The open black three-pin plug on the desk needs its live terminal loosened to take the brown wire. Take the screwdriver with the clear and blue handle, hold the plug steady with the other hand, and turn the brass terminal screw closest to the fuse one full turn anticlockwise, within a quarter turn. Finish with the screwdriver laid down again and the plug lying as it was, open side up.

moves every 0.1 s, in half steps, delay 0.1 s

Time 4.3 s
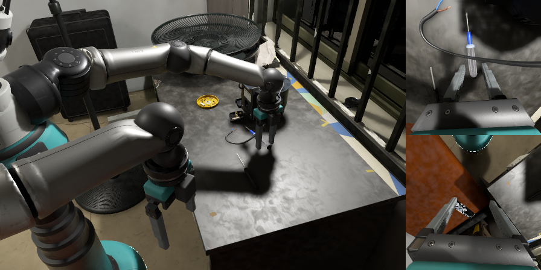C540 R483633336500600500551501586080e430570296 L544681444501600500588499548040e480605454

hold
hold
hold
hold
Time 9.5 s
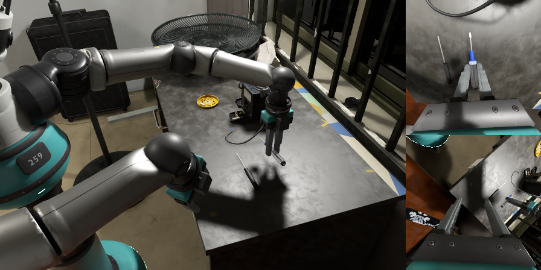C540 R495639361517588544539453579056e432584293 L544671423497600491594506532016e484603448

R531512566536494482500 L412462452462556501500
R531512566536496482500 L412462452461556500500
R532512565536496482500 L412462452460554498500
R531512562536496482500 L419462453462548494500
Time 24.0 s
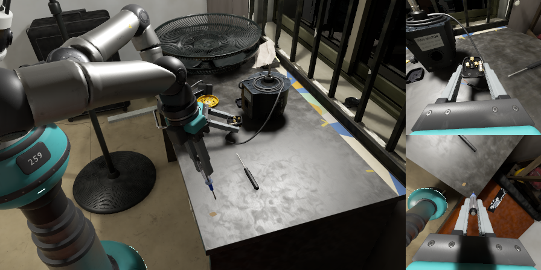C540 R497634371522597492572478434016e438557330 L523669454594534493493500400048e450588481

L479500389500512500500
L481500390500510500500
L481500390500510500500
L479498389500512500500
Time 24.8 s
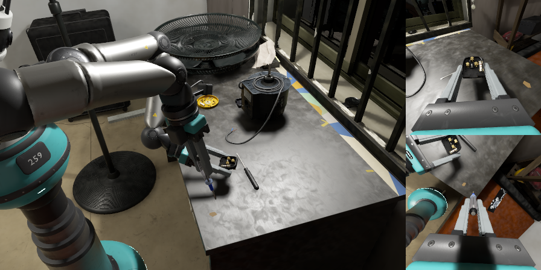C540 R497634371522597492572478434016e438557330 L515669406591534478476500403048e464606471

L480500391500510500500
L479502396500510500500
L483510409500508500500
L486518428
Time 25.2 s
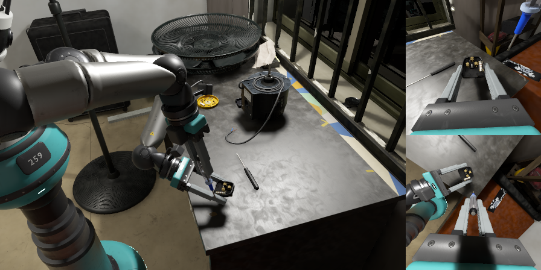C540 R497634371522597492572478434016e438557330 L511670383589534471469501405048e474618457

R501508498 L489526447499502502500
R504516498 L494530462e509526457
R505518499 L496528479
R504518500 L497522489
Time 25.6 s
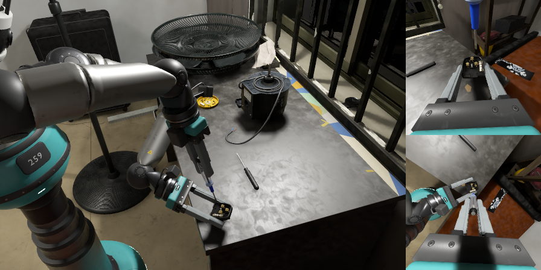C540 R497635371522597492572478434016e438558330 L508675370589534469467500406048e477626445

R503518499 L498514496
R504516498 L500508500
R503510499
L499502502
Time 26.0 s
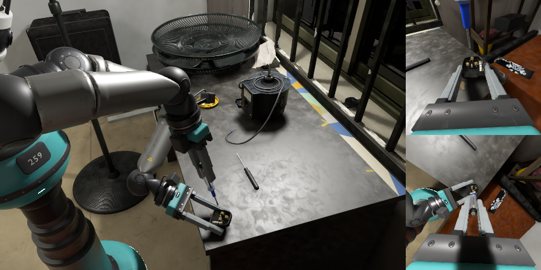C540 R498639371522597492572478434016e439560330 L508678369588535469467500406048e477628443

R500500500
L500500500
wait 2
R498504499
R498508496 L500502500
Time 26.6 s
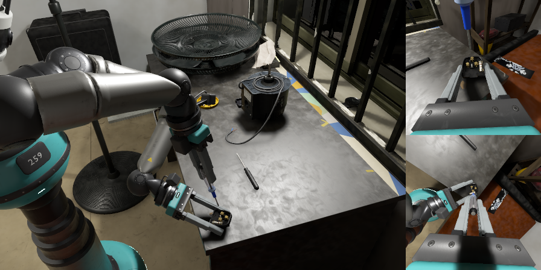C540 R498640371522597492572478434016e440560331 L508678369588535469467500406048e477628443

R497514494 L500504500
R497516494 L500504500
R498516496 L500504500
R498512496
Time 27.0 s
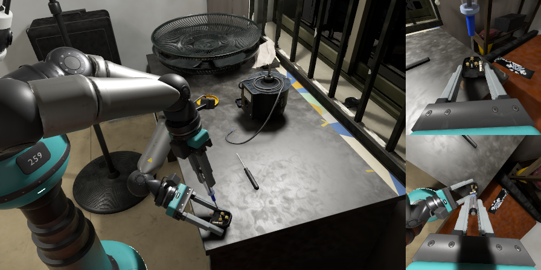C540 R498642370522597492571478434016e440561330 L508679369589534469467500406048e477628443

R498506499
hold
hold
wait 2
R501506498
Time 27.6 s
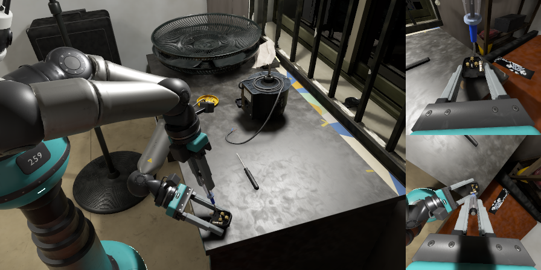C540 R497644369522597492571478434016e440561329 L508679369589534469467500406048e477628443

R504510498
R504516498
R505518499e507518495
R504516498e508522491
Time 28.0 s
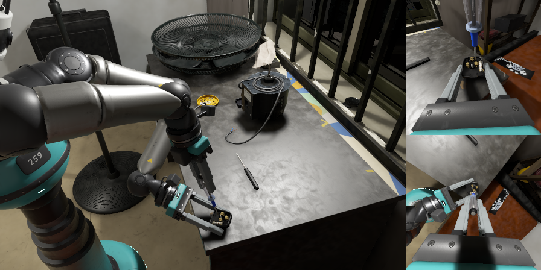C540 R498646369522597491572478434016e440562329 L508679369589534469467500406048e477628443

R504512498e505516491
R503510499e505512496
R503508499
R501508498
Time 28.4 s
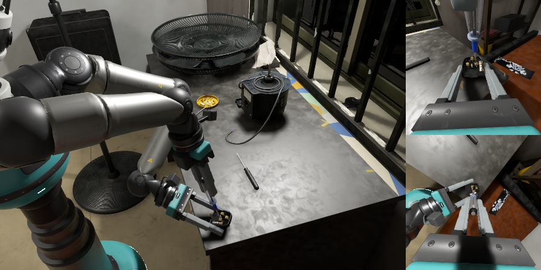C540 R499649369523597492571478434016e442566328 L508679369589534469467500406048e477628443

R503506499
R503506499
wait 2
R500502500
R500498500
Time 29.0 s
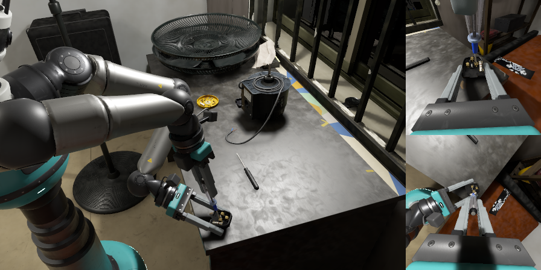C540 R499649369522597492571478434016e442567328 L508679369589534469467500406048e477628443

hold
R501498498
R501500498
R501502498
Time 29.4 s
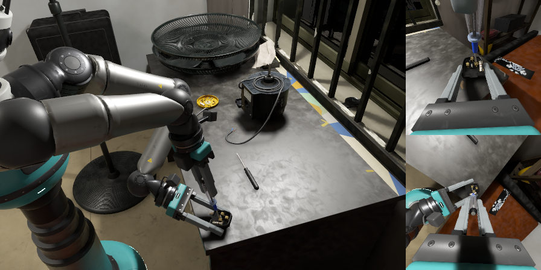C540 R499649368522597492572478434016e442567328 L508679369589534469467500406048e477628443

R500504500
R500504500
hold
R500504500
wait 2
R498510499
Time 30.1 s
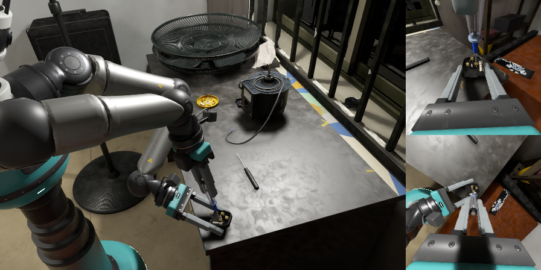C540 R499649368523597491572477434016e442567328 L508679369589534468467500406048e477628443

R499516497
R498522496
R498528496
hold
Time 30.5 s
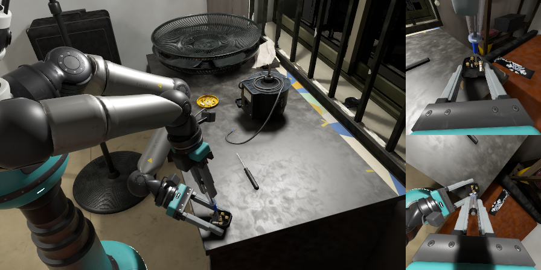C540 R498649368524597492572477434016e442566328 L508679369589534468466500406048e477628443

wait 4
R499528497500500504500
R499528497500496504500
R500528496497490505500
R500528496497488505500
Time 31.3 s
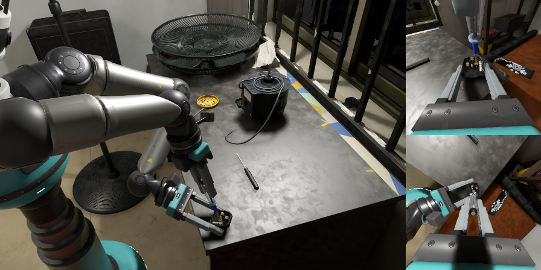C540 R498649368524597491573476436016e442566327 L508679369589534468466500406048e477628443

R500528496497488505500
R500528496497488505500
R499528497495484504500
R499528497495482504500
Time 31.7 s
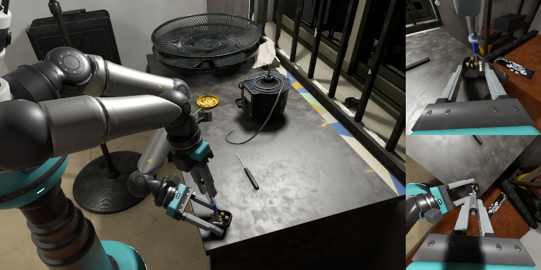C540 R498649368524597492578476443016e442567327 L508679369589534469467500406048e477628443

R500528496494480506500
R500528496496480507500
R500528496495480504500
R500528496495482504500
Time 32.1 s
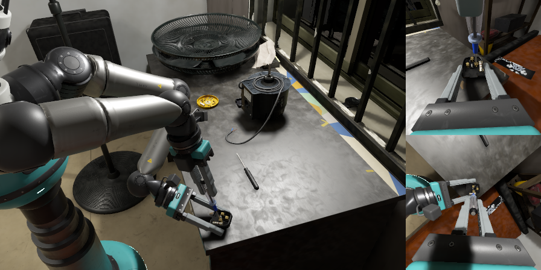C540 R498649368524597492586475455016e442567327 L508679369589534469467500406048e477628443

R500528496497488505500
hold
hold
hold
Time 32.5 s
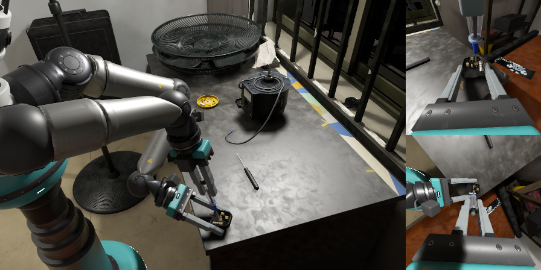C540 R498649368524597492589475462016e442568326 L508679369589534469467500406048e477628443

hold
R500528496495492504500
R500528496495484504500
R500528496495480504500
R500528496493478505500
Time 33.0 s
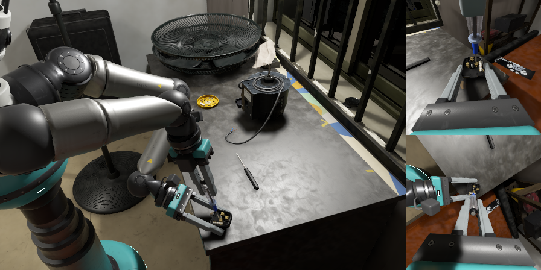C540 R498649368524597492591475468016e442568326 L508679369589534469467500406048e477628443

R502528497493476505500
R502528497493476505500
R500528496493474505500
R500528496493472505500
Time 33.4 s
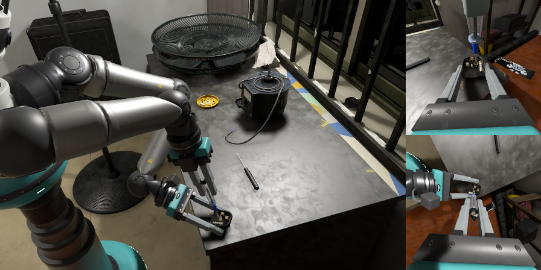C540 R498649368524597492596475484016e442568326 L508679369589534469467500406048e477628443

R500528496493472505500
R502528497493472505500
R502526497493470505500
R503526495493468505500
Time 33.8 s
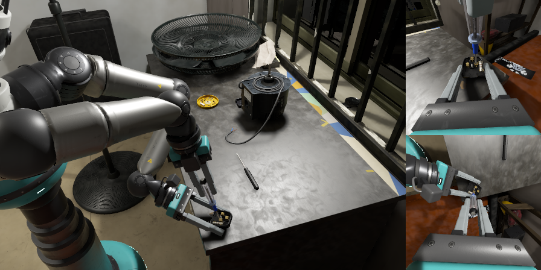C540 R498650368524597492597476504016e443569325 L508679369589534469467500406048e477628443

R503524495492466507500
R502524497490464506500
R502524497488460505500
R502522497488458505500
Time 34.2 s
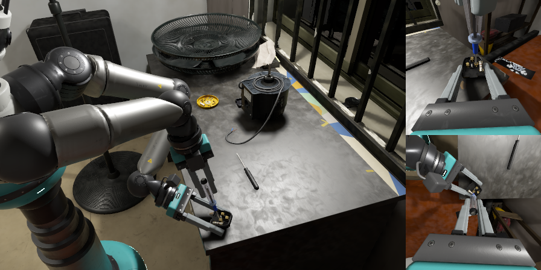C540 R498650368523597492594480528016e443570325 L508679369589534469467500406048e477628443

R503520495490456506500
R503520495490454506500
R502518497488450505500
R504516498485446505500
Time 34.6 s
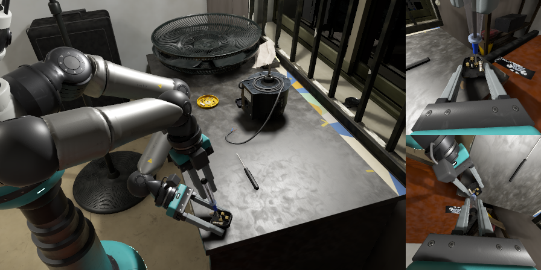C540 R498650368523597492581486557016e443571324 L508679369589534469467500406048e477628443

R504516498485442505500
R504514498485438505500
R504512498483430506500
R504512498483424506500e502504501
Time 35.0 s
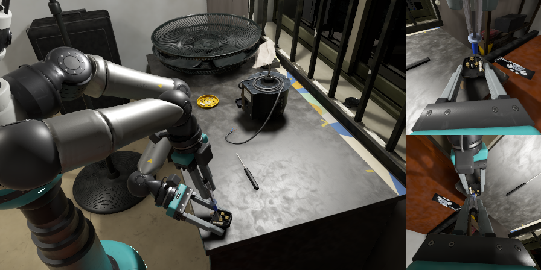C540 R498650368523597492551495586016e443572324 L508679369589534469467500406048e477628443

R504512498480418507500e502506501
R501512498478412506500
R501512498477408508500
R501512498479410509500
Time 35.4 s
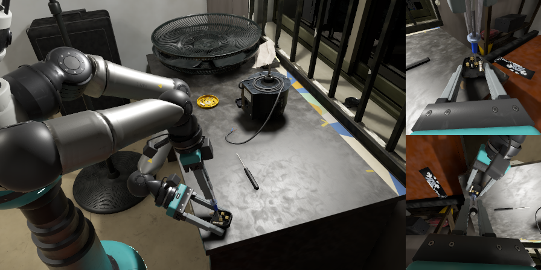C540 R498649368523597492494510599016e443573324 L508679369589534469467500406048e477628443

R501512498482424508500
R501512498485438505500
R501512498488456505500
R501512498494470503500
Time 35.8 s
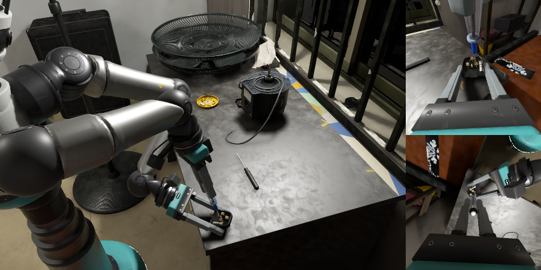C540 R498649368523597492442521579016e444574323 L508679369589534469467500406048e477628443

R501512498496484502500
hold
hold
R503506499
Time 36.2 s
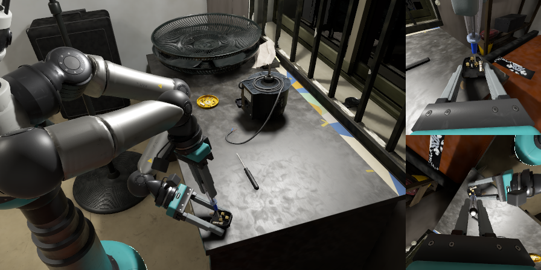C540 R498649368523597492431522569016e444574323 L508679369589534469467500406048e477628443

R503500499502504501500
R502496501505528499500
R502492501512556495500
R499492502520582493500
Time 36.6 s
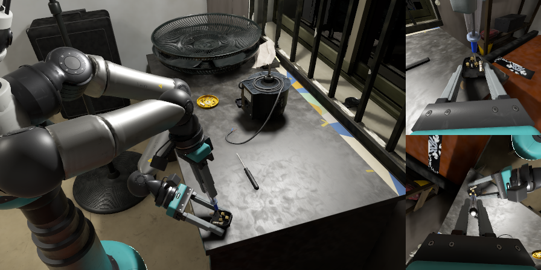C540 R499649368522597492437521575016e444574323 L508679369589534469467500406048e477628443

R500496500525598493500e497486505
R500498500526606492500
R500498500526608492500
R498500499526608492500
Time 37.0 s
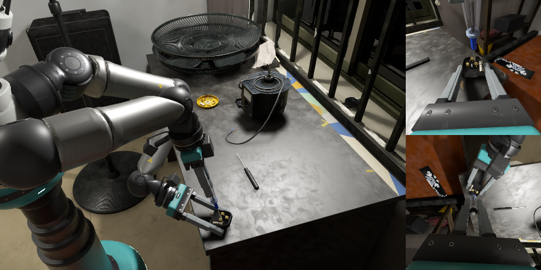C540 R499648369523597492510506599016e443572324 L508679369589534469467500406048e477628443

R500500500526608492500
R499500502526606492500
R500500500526608492500
R501500498526608492500e497484510
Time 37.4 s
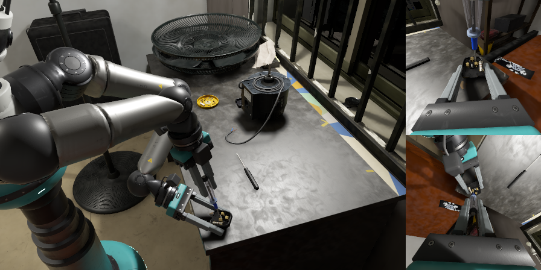C540 R498648369523597492578487561016e443570325 L508679369589534469467500406048e477628443

R500500500526608492500
R500500500526608492500
R500502500526608492500
R500502500526604492500
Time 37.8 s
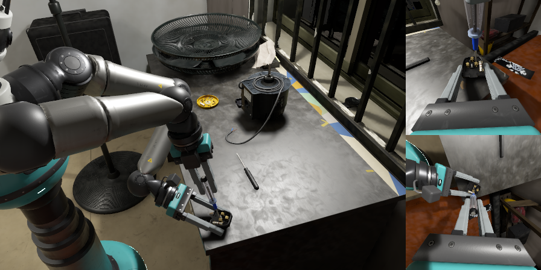C540 R498648368522597491596476484016e442567327 L508679369589534469467500406048e477628443

R500502500523596492500
R501502498515566495500
R503504499508534498500
R502506501
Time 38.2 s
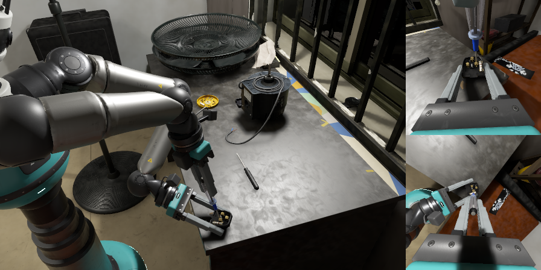C540 R498648368523597491569478431016e442565328 L508679369589534469467500406048e477628443

R500506500500504500500
R500506500
R500506500500500500500
hold
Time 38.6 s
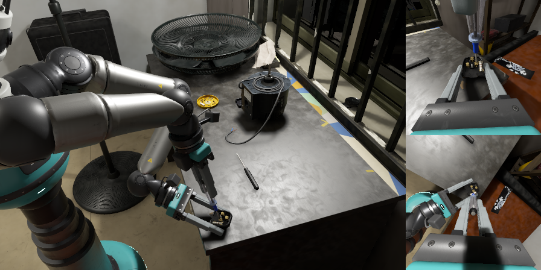C540 R499649368522597491566478428016e442566329 L508679369589534469467500406048e477628443

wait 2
R501510498
R499516497
R500522496
R500528496
R502530497
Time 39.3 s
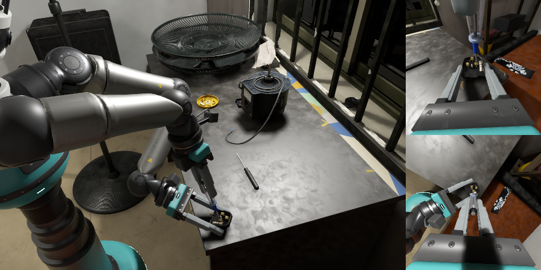C540 R498649368523597491567478429016e442566328 L508679369589534468466500406048e477628443

hold
hold
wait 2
R502530497501498503500
R503530495499494502500
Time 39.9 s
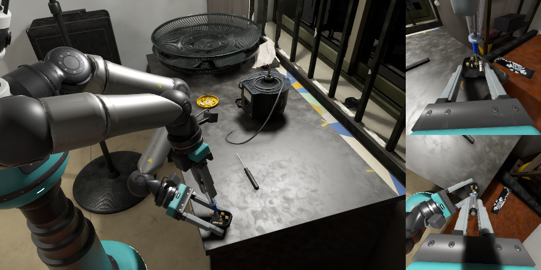C540 R498649368523597491567477429016e442566328 L508679369589534468466501406048e477628443

R502530497498490503500
R502530497498488503500
R503530495498486503500
R503530495497486505500
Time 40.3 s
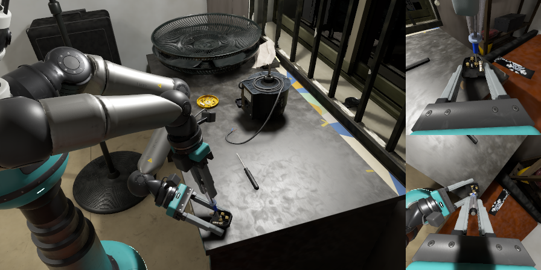C540 R498649368524597492572477435016e442566328 L508679369589534468466500406048e477628443

R502530497495484504500
R502530497495484504500
R502530497495482504500
R502530497495480504500
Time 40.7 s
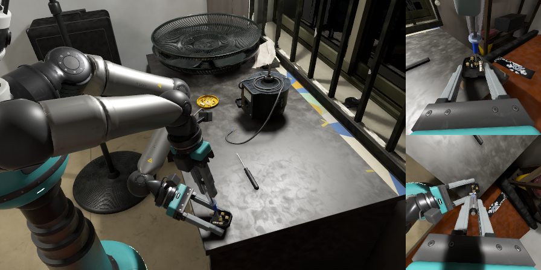C540 R498649368523597492579476444016e442567327 L508679369589534469467500406048e477628443

R500530496495480504500
R500530496495480504500
R503530495495480504500
R503530495495480504500
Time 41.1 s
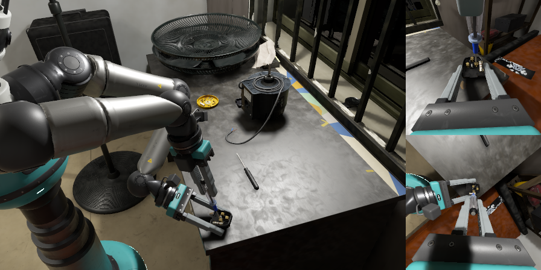C540 R498649368524597492586475456016e442567327 L508679369589534469467500406048e477628443

hold
hold
hold
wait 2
R503530495498496503500
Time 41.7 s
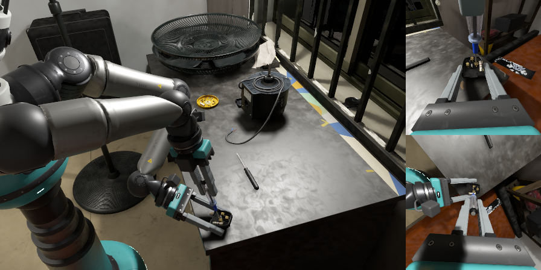C540 R498649368523597492589475462016e442568327 L508679369589534469467500406048e477628443

R503532495498494503500
R501532494496488502500
R501532494496482502500
R503532495495480504500
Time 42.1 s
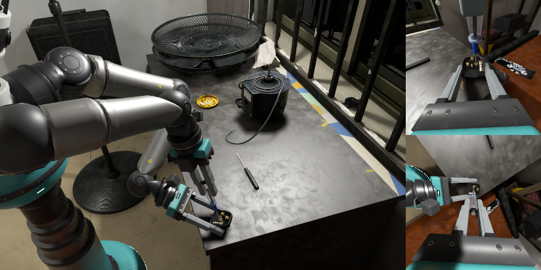C540 R498649368524597492591475467016e442568327 L508679369589534469467500406048e477628443

R503532495493480505500
R503532495493478505500
R503532495494476503500
R502532492494476503500
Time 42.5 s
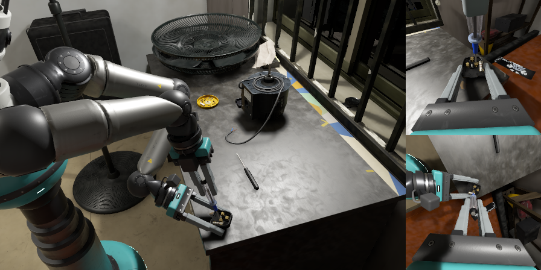C540 R498649368523597492595476482016e442568326 L508679369589534469467500405048e477628443

R503532495493476505500
R503532495493476505500
R503532495494476503500
R502532492495484504500
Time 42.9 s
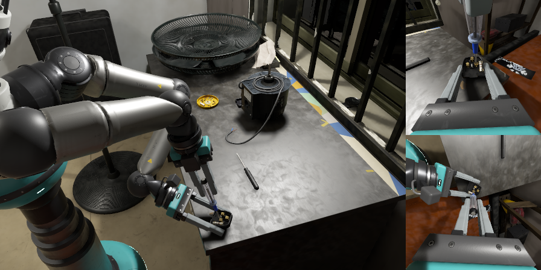C540 R498649368524597492597476499016e443569326 L509679369589534469467500405048e477628443

hold
hold
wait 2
R503524495
R502516497 L497504501
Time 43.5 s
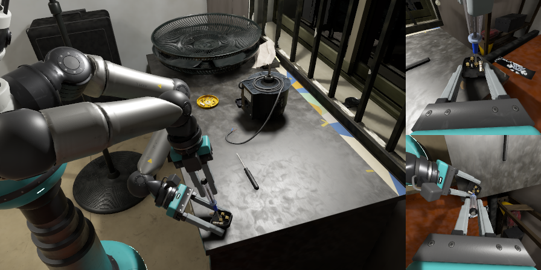C540 R498649368523597492597477503016e443569325 L509679369589534469467500406048e477628443

R501506498
R500498500500504500500
R500496500504524500500
R501496503509548496500
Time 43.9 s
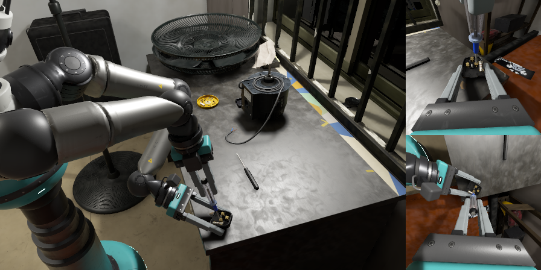C540 R498649368522597492597477500016e443569326 L508679369589534469467500406048e477628443

R503496502512568495500
R503498502515574495500
R503500502515570495500
R501502503514558496500
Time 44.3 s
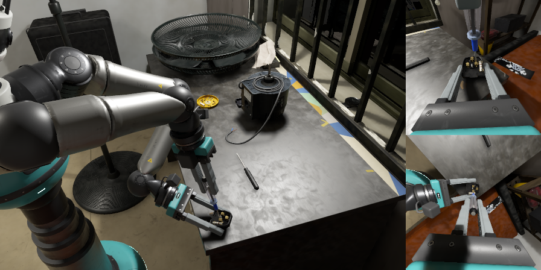C540 R499648369522597490584476452016e443568328 L508679369589534469467500406048e477628443

R502502501507534500500
R501502498503512499500
R500504500
R500504500
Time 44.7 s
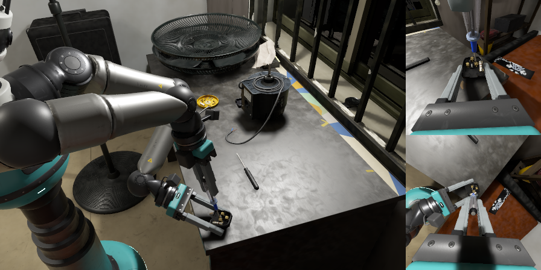C540 R499649369521597490572478434016e443568329 L508679369589534469467500406048e477628443

R500504500
R501504498
R501504498
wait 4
R500500500
R500498500
hold
R501498498
